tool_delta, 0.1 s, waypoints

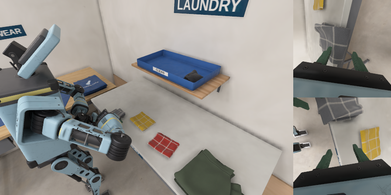R -262 792 739, 17 87 46, 69 -44 58, 66. L -404 850 846, 60 65 47, -50 76 -41, 64. Base. Camera 860, -3 59 80, 100 6 0

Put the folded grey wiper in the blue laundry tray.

R524477515501500500500 L492507490492505500500 B500500500
